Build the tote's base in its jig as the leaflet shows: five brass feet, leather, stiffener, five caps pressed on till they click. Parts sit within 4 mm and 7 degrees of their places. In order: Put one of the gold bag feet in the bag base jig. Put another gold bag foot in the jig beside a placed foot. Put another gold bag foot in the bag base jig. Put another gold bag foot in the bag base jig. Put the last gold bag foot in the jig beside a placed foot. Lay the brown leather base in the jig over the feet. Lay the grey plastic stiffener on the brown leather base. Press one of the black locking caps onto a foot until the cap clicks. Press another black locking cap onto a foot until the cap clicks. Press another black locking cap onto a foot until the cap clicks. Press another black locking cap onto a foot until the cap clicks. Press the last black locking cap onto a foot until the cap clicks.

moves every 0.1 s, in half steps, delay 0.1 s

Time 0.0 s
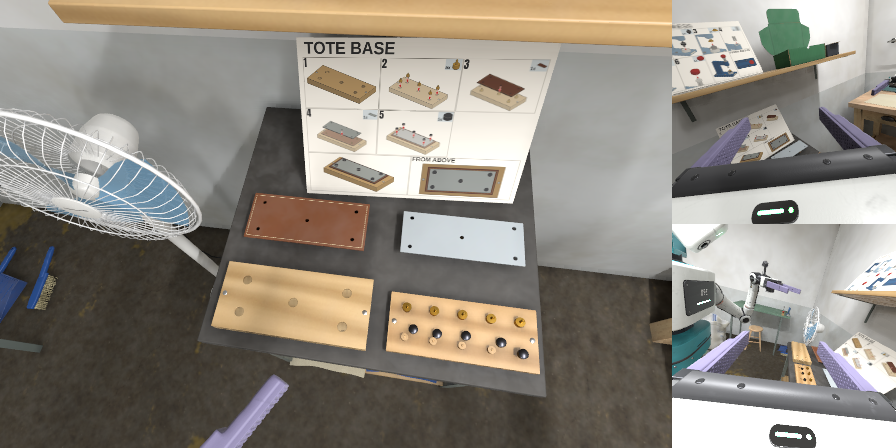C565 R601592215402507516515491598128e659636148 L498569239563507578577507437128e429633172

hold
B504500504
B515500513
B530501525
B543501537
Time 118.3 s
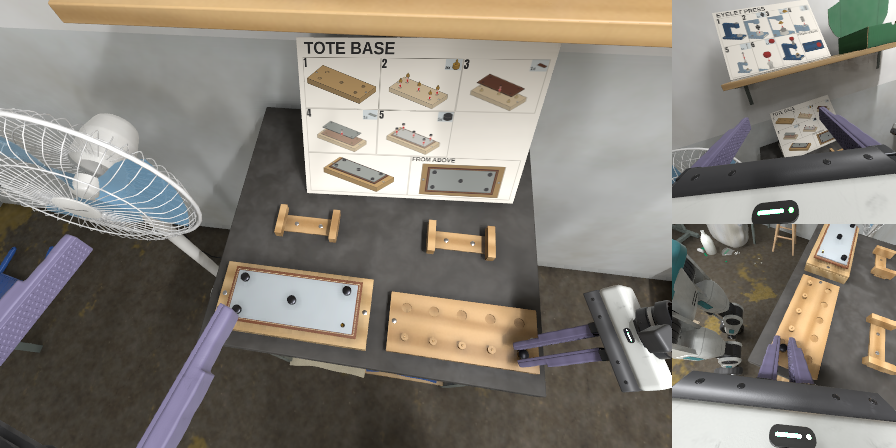C565 R560667263435576493490500599015e654586221 L457569269539507592592507461128e410633185

R499476501
R490458502500502500500
R479448502500504500500
R463456504
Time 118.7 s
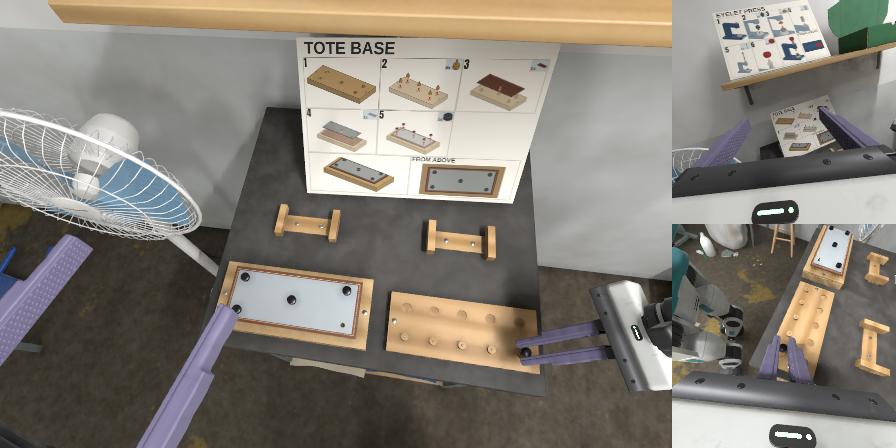C565 R559660263435576494491500600015e654582221 L457569269539507592592507461128e410633185

R452472507499502501500e504614507
R447482510499506501500e490660513
R433486516500508500500
R414492518501508499500
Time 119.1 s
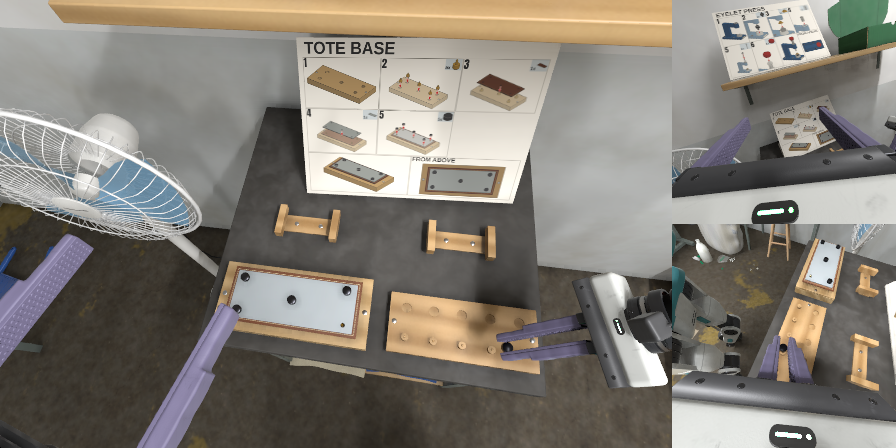C565 R550654265434575495493501600015e654602222 L457569269539507592592507461128e410633185

R403496519501508499500
R401496517501506501500
R403496516501506501500
R404498514501508501500
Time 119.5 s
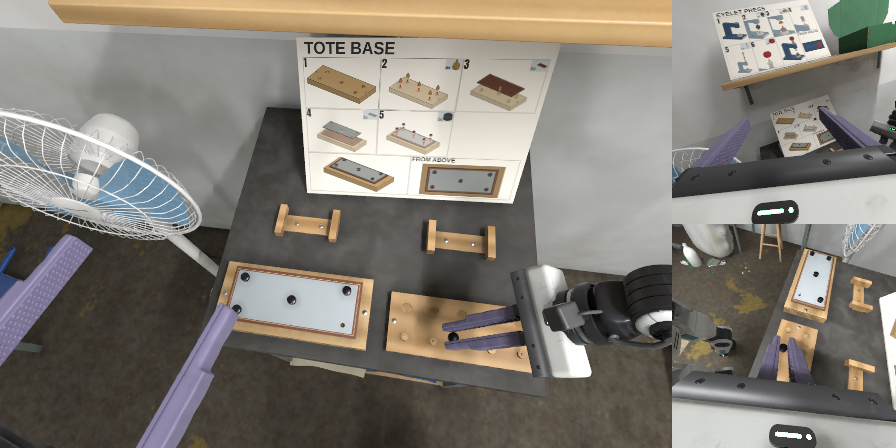C565 R527653269435576499499500600015e637626237 L457569269539507592592507461128e410633185

R404500517500508500500
R404502517500508500500
R404506517501508501500
R406508516501508501500
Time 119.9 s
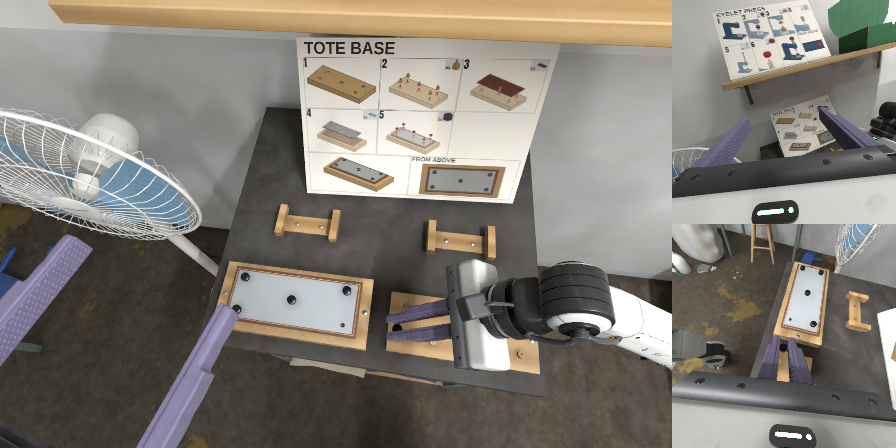C565 R506653272435576502504501600015e616634249 L457569269538507592592507461128e410633185

R414518515500508503500
R425528512500508503500
R451530509
R476524505
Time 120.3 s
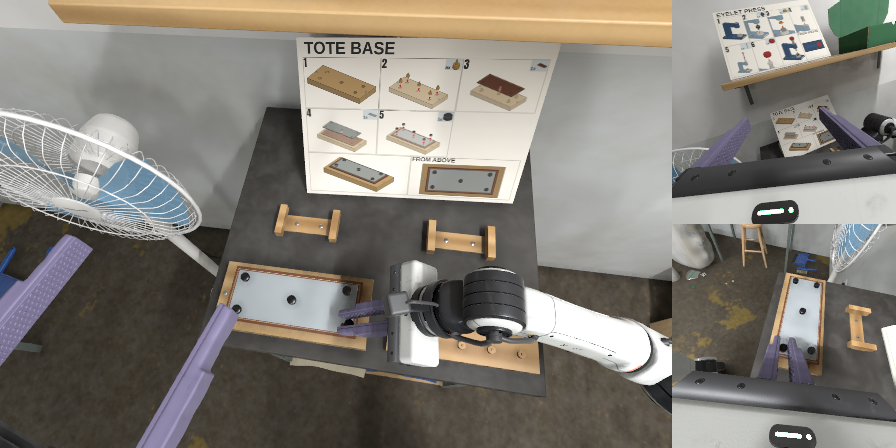C565 R489657275435576505509501600015e599637253 L457569269539507592592507461128e410633185

R492516503500502500500
hold
hold
hold
hold
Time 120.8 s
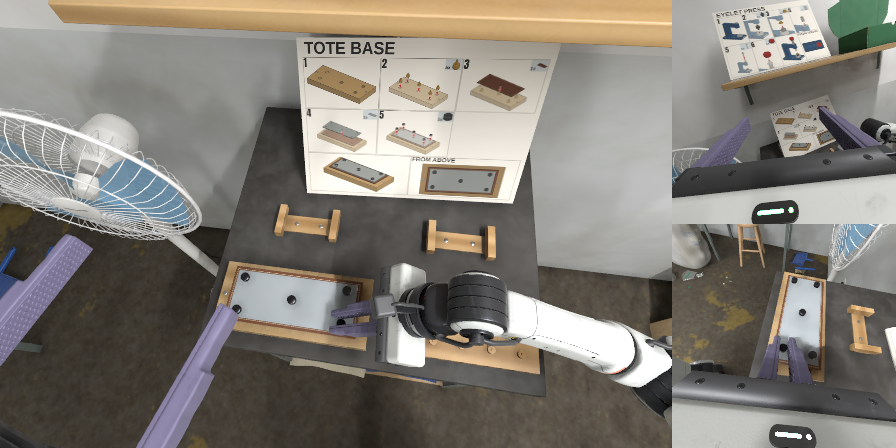C565 R486660275435576507511500599015e596639253 L457569269539507592592507461128e410633185

R500506500
R500512500
R500516500
R500514500
R500510500
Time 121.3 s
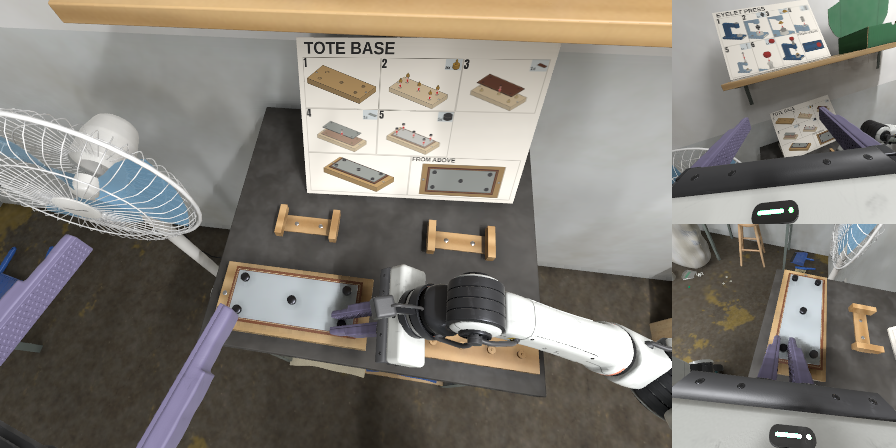C565 R486662275435576507511500599015e597640252 L457569269539507592592507461128e410633185

hold
hold
R500516500
R500524500
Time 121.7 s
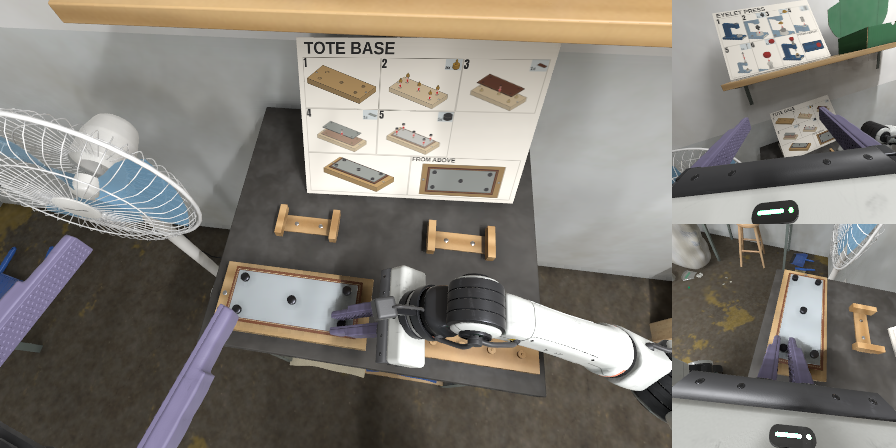C565 R486663275435575507511500599015e597640252 L457569269539507592592507461128e410633185

R503528500
R503530500
R501526499
R501524499
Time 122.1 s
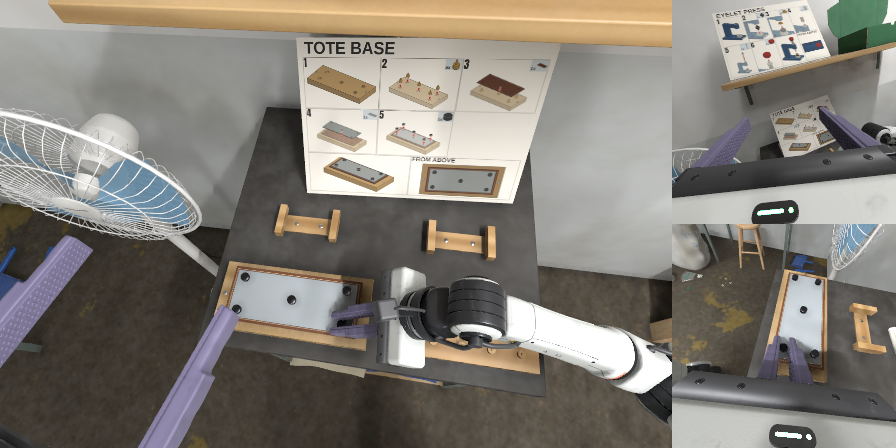C565 R485664276434574507511500599015e598640251 L457569269539507592592507461128e410633185

R501514499
R501504499
R501498499
R501494499
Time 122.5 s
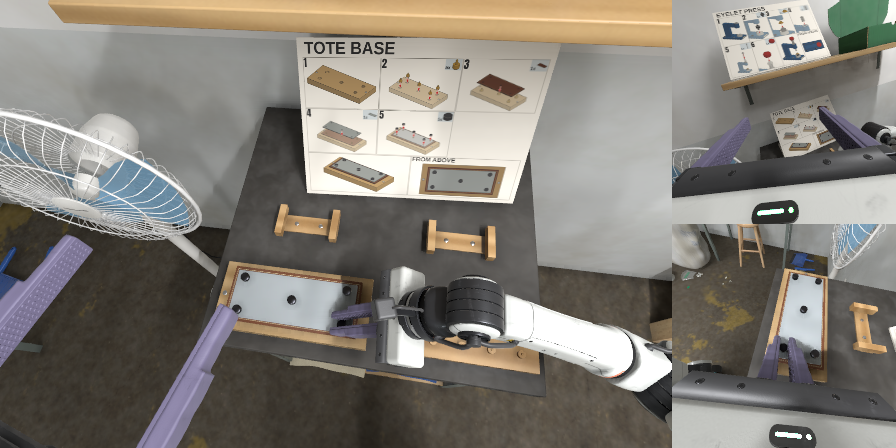C565 R485664276434575507511500599015e597640252 L457569269539507592592507461128e410633185

R500492500
hold
hold
hold
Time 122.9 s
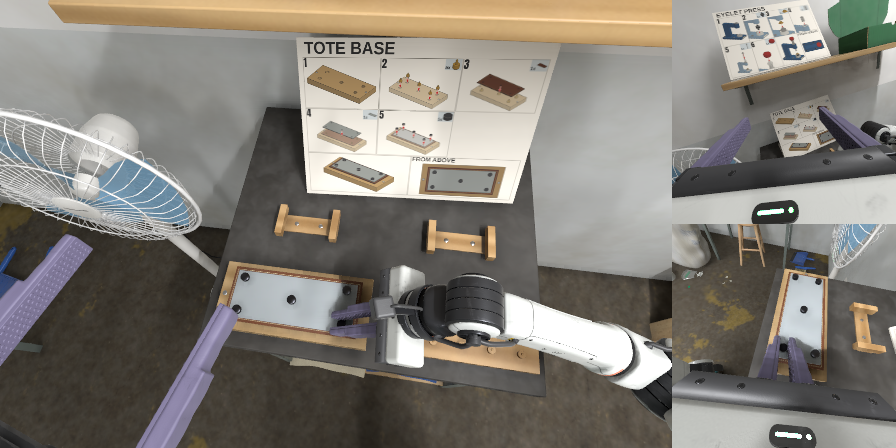C565 R486663275435576507511501599015e596640252 L457569269539507592592507461128e410633185

hold
hold
hold
R500502500
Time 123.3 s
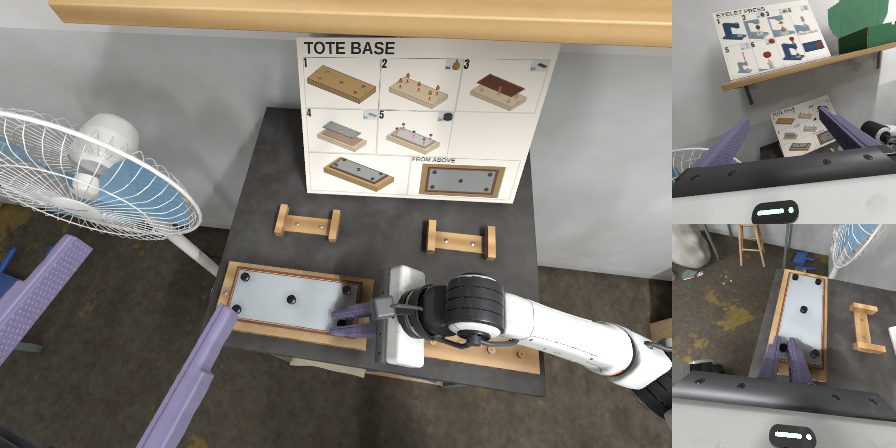C565 R486663275435576507511501599015e596639252 L457569269539507592592507461128e410633185

R500506500500500500510
hold
hold
hold
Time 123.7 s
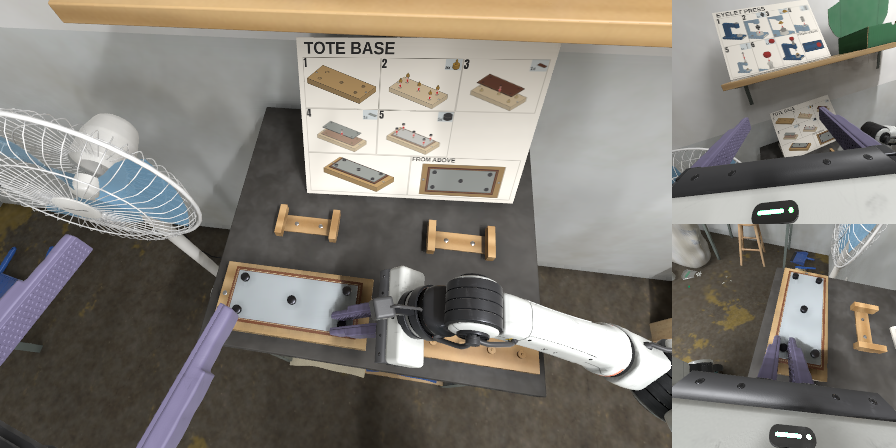C565 R486664275435576507511501599016e597640252 L457569269539507592592507461128e410633185

hold
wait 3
R500490500
R503474500
R508452500
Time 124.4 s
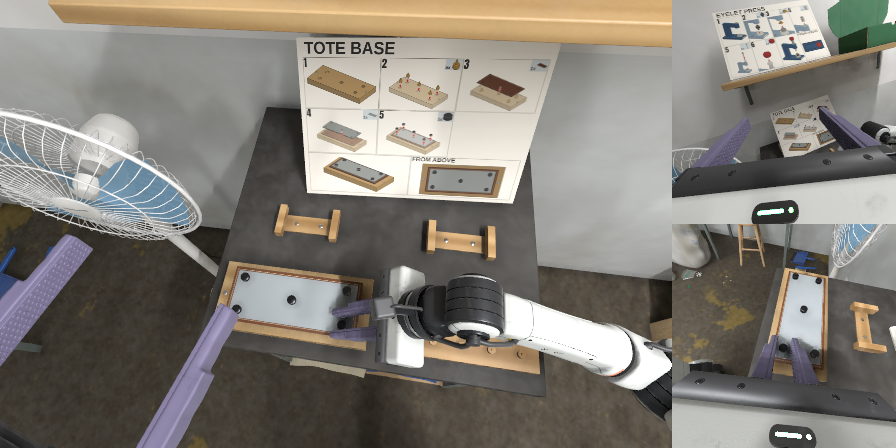C565 R486663275435576507511501599025e597639252 L457569269539507592592507461128e410633185

R516434498500500500540
R528418496500500500540e505472518
R539412496500500500540
R541420495500500500540
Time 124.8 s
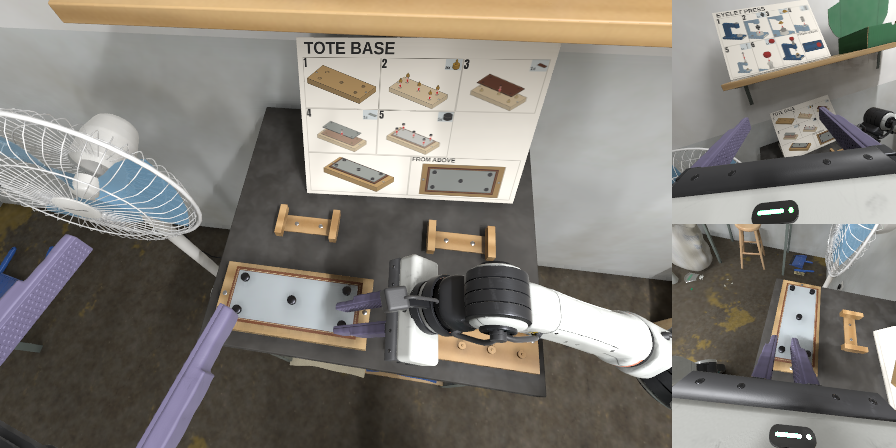C565 R489649275435576507511500599033e597634256 L457569269539507592592507461128e410633185

R537432496500500500540
R527452498500500500540
R516472498500498500540
R507488498499498499540
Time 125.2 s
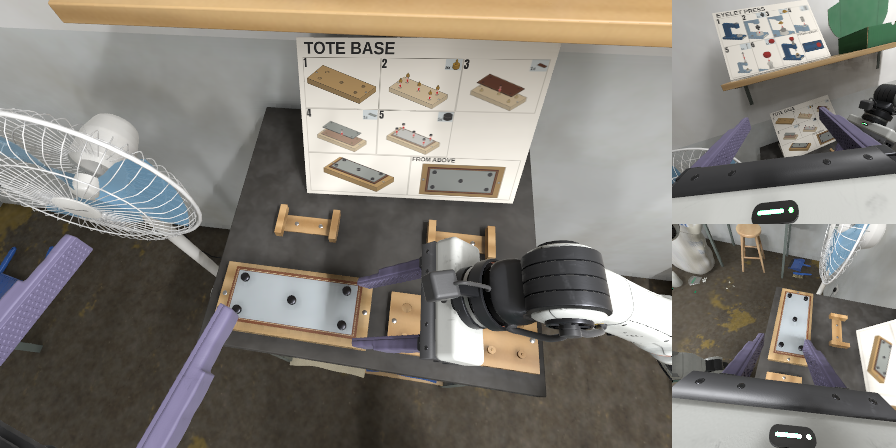C565 R497635274435575507511500599073e601628259 L457569269539507592592507461128e410633185

R503496500499500499524
R500500500500500500500
hold
hold
